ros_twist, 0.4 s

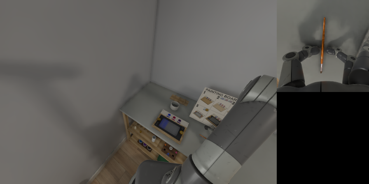R 385 -361 5, 9 -6 -99, 82 -56 10, 16, tips 0 -21 157, 30 125 157, 0 18 160, -30 125 157. Base. Camera 22 166 807, 73 9 -68, 12 -99 0

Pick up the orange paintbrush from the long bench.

twist: {linear: {x: 0.000, y: 0.000, z: 0.000}, angular: {x: 0.00, y: 0.00, z: 0.00}}
gripper: {position: 0.005}
thumb: {thumb_x: 0.000, thumb_y: 0.008, thumb_z: 0.001}
index: {index_x: 0.000, index_y: 0.000, index_z: 0.000}
middle: {middle_x: 0.000, middle_y: -0.016, middle_z: 0.000}
ring: {ring_x: 0.000, ring_y: 0.000, ring_z: 0.000}
cmd_vel: {linear: {x: 0.000, y: 0.000}, angular: {z: 0.000}}
